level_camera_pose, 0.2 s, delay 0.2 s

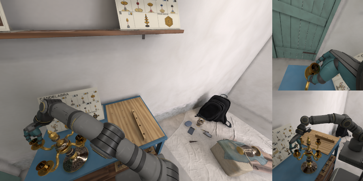R -490 456 211, -7 91 -42, -99 0 16, 28, tips 12 11 105, 12 67 106, 5 37 62. Base. Camera 706, 0 59 81, 100 0 0
R377614303493591458401500516028t500500500i500500500m500500500 B500500500

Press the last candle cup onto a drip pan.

R388593306494595470401498513028
